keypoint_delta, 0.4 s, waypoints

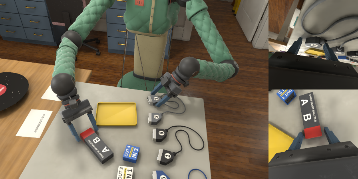R -165 696 527, 42 77 -49, -76 0 -65, 70. L 122 697 731, -62 77 -15, 23 0 -97, 70. Camera 715, 2 66 75, 100 -3 0

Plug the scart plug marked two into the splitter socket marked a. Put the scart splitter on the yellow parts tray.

R499498500471501475532501527 L501500499489499541508499463
